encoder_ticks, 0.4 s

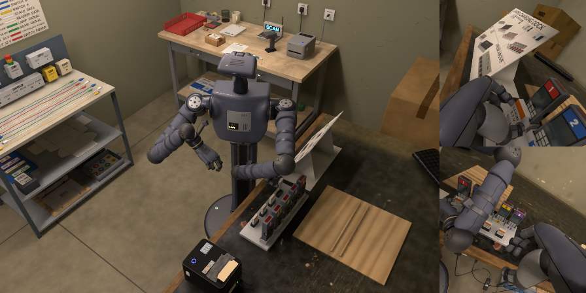R joints 50 34 -27 132 81 -97 18, 378 -81 1147, -11 12 -99, 50 87 5, 26, tips 15 26 124, 24 67 125, 6 67 125, -10 40 66, -21 39 59. L joints 82 5 -132 113 108 -110 -66, 264 226 961, 35 84 -41, 92 -39 0, 19, tips 14 -23 124, 15 -68 125, 6 -45 63, -10 -43 56, -22 -41 51. Torso joints 772. Base. Camera 1592 205 2362, -74 -16 -66, -17 98 -4
2613,2434,1737,3549,2971,941,2249,26,15,26,124,24,67,125,6,67,125,-10,40,66,-21,39,59,2984,2110,541,3332,3280,795,1296,19,14,-23,124,15,-68,125,6,-45,63,-10,-43,56,-22,-41,51,772,0,0,2048

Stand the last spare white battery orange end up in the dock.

2613,2434,1737,3549,2971,941,2250,26,15,25,124,24,66,125,6,67,125,-10,40,65,-21,39,59,2953,2072,504,3316,3241,786,1297,4,16,-39,120,17,-52,121,6,-45,63,-10,-43,56,-22,-41,51,771,0,0,2048
